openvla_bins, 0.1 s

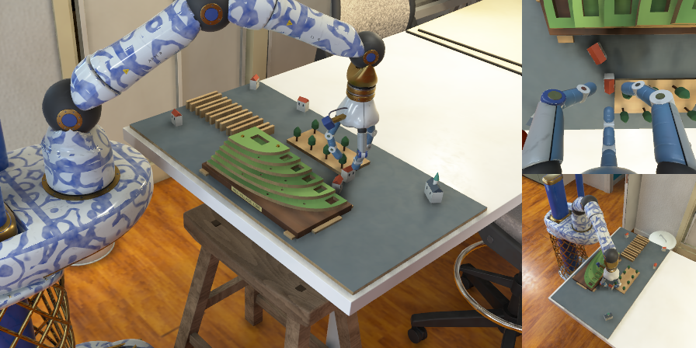R 200 -39 1505, -4 82 57, -18 -56 81, 43, tips 0 -29 147, 25 15 147, -25 15 147. Base. Camera 864, 4 -83 -55

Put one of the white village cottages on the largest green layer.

127 133 131 127 126 127 59 128 130 128 126 127 128 130 127 128 128 128 128
